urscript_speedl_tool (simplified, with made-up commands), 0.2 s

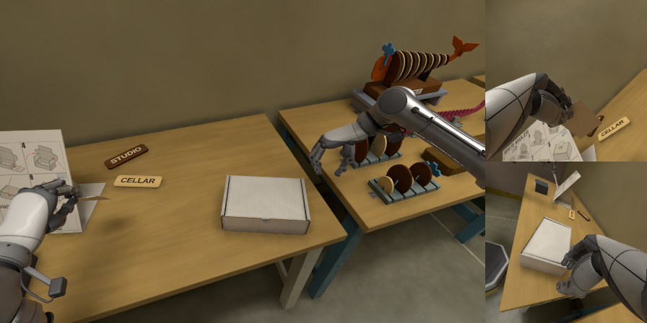R 244 491 471, -3 99 -17, -96 2 26, 35, tips 14 25 134, 25 76 135, 7 76 135, -11 77 131. L -372 420 317, -13 64 76, -6 76 -65, 0, tips 18 -46 133, 26 -59 135, 7 -57 135, -11 -47 60. Base. Head 2 44. Camera 642, 0 70 72, 100 0 0

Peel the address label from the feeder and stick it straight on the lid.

right: speedl(in_tool([-0.057, 0.096, 0.053, 0.22, 0.16, -0.46]), a=5)
right: rq_move(170)
right: set_thumb([0.000, 0.000, 0.000])
right: set_index([0.000, 0.000, 0.000])
right: set_middle([0.000, 0.000, 0.000])
right: set_ring([0.000, 0.000, 0.000])
left: speedl(in_tool([0.181, -0.123, 0.070, 0.02, 0.06, 0.06]), a=5)
left: rq_move(255)
left: set_thumb([0.000, 0.000, 0.000])
left: set_index([0.000, 0.000, 0.000])
left: set_middle([0.000, 0.000, 0.000])
left: set_ring([0.000, 0.000, 0.000])
set_base([0.000, 0.000, 0.00])
set_head([0.00, 0.00])
